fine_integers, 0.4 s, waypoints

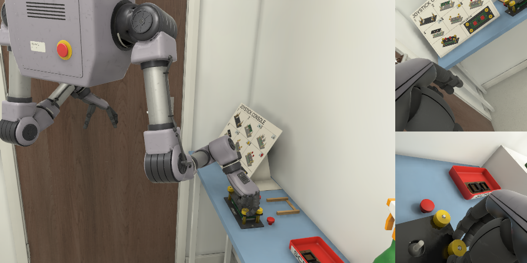R 255 -467 864, 0 0 -100, -30 -95 0, 20, tips 15 30 124, 22 64 125, 5 64 125, -12 43 56, -28 41 50. L 320 189 1019, 0 0 -100, -70 72 0, 96, tips 15 12 123, 26 -105 124, 5 -106 125, -16 -106 122, -40 -102 103. Base. Camera -721 -684 1484, 87 37 -34, 41 -91 6
25514,-46671,86389,31015,-4722,12,1991,1489,2954,12387,2202,6449,12515,500,6441,12542,-1176,4264,5568,-2784,4055,5042,31993,18947,101853,11804,-29092,58,9600,1503,1200,12308,2592,-10544,12443,500,-10620,12530,-1612,-10638,12167,-3973,-10203,10318,0,0,0

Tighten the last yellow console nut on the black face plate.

25473,-46584,86375,30657,6940,-2,2675,1499,2552,12387,2205,6831,12523,500,6879,12556,-1165,4268,5560,-2742,3981,5091,31985,18953,101856,11805,-29092,56,9600,1500,1195,12309,2592,-10541,12444,500,-10617,12531,-1612,-10637,12167,-3972,-10202,10319,-3,-11,-1
